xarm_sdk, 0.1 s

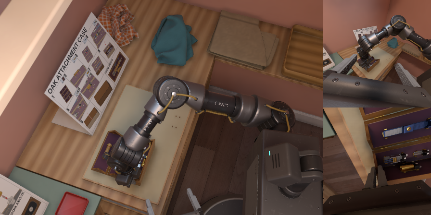R 535 -60 55, -18 3 -98, -17 -99 0, 7. L 387 90 409, 42 -83 -37, -90 -42 -8, 110. Camera 381 379 1461, 6 -48 -88, -99 -15 2
right.set_servo_cartesian([534.6, -59.6, 55.2, -180.0, 10.4, -9.5])
right.set_gripper_position(55)
left.set_servo_cartesian([386.6, 89.9, 409.1, -167.5, -68.0, -76.6])
left.set_gripper_position(850)

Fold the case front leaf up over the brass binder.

right.set_servo_cartesian([537.9, -60.4, 51.3, -179.9, 9.9, -9.4])
right.set_gripper_position(60)
left.set_servo_cartesian([386.8, 90.0, 409.0, -167.5, -68.0, -76.7])
